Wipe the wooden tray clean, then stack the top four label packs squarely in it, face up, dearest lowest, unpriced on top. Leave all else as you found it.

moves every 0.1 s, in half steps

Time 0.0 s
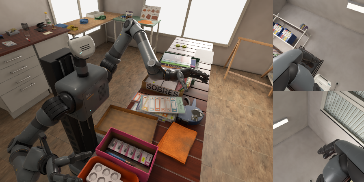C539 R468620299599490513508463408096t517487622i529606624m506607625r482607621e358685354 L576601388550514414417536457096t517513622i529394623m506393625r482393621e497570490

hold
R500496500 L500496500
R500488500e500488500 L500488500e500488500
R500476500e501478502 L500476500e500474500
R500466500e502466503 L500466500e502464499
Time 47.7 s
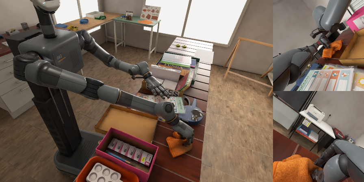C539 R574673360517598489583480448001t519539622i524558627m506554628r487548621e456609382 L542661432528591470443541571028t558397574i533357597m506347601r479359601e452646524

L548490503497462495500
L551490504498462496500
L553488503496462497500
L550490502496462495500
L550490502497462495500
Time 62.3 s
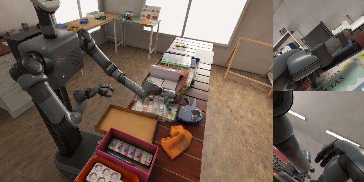C539 R464664443594535495535406498042t517517623i526576625m506576625r487540567e424646361 L573677431547588492413547514000t618460551i523467579m506461607r487462559e459648493

L477498502m500499500
L476500501
L476500501
L476500501
L476498501m500501500
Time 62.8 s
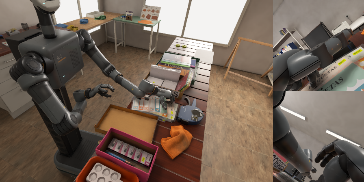C539 R464664443594535495535406498042t517517623i526576625m506576625r487540567e424646361 L566677431547588492413547514000t618460551i523467579m506460607r487462559e455652496

L476498501
L479498502
L485500501
L496496500
L506482499
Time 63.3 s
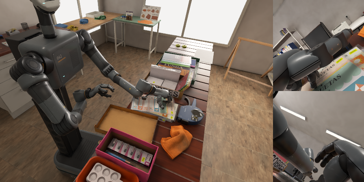C539 R464664443594535495535406498042t517517623i526576625m506576625r487540567e424646361 L563676432546588493413547514000t618460551i523467579m506461607r487462559e452654497

L511462499
L507456505500508500500
L499458512500518500500
L493462521501526502500
L486462527501534502500e512480576
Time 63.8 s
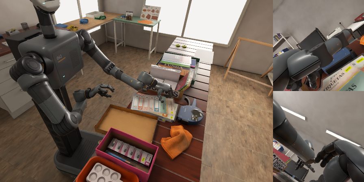C539 R464664442594535495535406498042t517517623i526576625m506576625r487540567e424646361 L563665434545588486416547527000t618460551i523467579m506461607r487462559e455651504

L483466528500536500500e513472587
L482468527500538500500e515462586
L481470525501538502500
L482472522501534502500
L490482516500522500500
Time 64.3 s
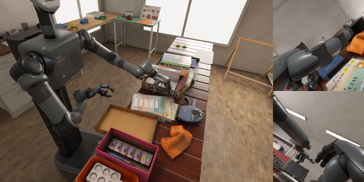C539 R464664443594535495535406498042t517517623i526576625m506576625r487540567e424646361 L558657441539588473429547552000t618460551i523467579m506461607r487462559e458641526

L496494506498508501500
hold
hold
L513516467500486500500
L524532435500474500500
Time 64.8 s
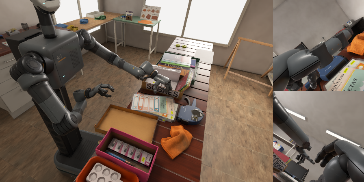C539 R464664443594535495535406498042t517517623i526576625m506576625r487540567e424646361 L560659437539588474426547549000t618460551i523467579m506461607r487462559e459641524

L527540418500468500500
L526540421500468500500
L519540433499472498500
L513540454501480497500
L507542474501488497500
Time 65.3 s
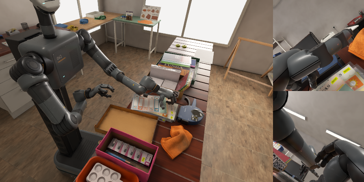C539 R464664442594535495535406498042t517517623i526576625m506576625r487540567e424646361 L565670420544588484417547531000t618460551i523467579m506461607r487462559e458649496

L504542489e495502480
L501538497
L500528500500500500500
L500522500
L500514500
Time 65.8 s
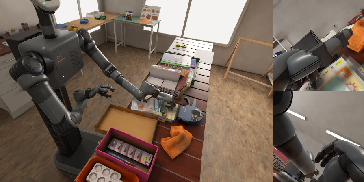C539 R464664443594535495535406498042t517517623i526576625m506576625r487540567e424646361 L566678419544588485417547530000t618460551i523467579m506461606r487462559e457650492

L498510501m500499501
Lm500499502
Lm500499503
hold
Lm500500503
L498506501
L494504501m500501503
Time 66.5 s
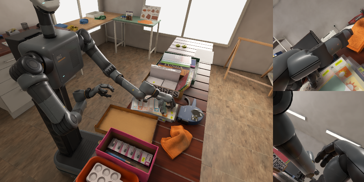C539 R464664443594535495535406498042t517517623i526576625m506576625r487540567e424646361 L565677419545588485417547530000t618460551i523467579m506460608r487462559e457650492

L484504499
L475506499m500502501
L468506498m500502498
L463508498m500503496
L463508498m500502495
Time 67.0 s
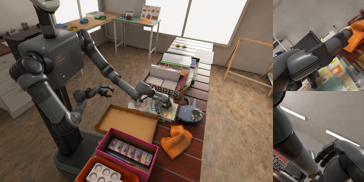C539 R464664443594535495535406498042t517517623i526576625m506576625r487540567e424646361 L558678419544588485417547530000t618460551i523467579m506461607r487462559e453653494

L463506498m500501496
L465502497m500499498
L468496498m500498501
L486478498m500498503
R502504504499502498500 L506456504m500499503
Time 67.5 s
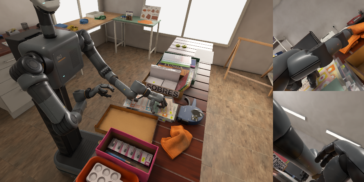C539 R464664443594534495534406498042t517517623i526576625m506576625r487540567e424646361 L551675418544588485417547530000t618460551i523467579m506460606r487462559e448656496

R518520514498512492500e479530530 L516446515500504500500e527486520
R536538525498522486500e457552558 L518448529500510500500
R545546529496524482500e452554575 L518452556500520500500
R546542527496522482500e458542574 L518454578501530502500
R544534512498512487500e471526550 L517456590501536502500
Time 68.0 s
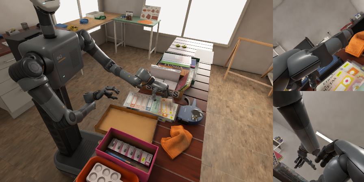C539 R474673448595521477520402495042t517517623i526576625m506576625r487540567e415657376 L556662431541588478423547544000t618460551i523467579m506460607r487462559e454650511

R541524498498504492500e482512522 L517456585500536500500
R525514492e492504506 L510472553500522500500
R508504494e497500499 L502490519499508503500
L499500498
hold
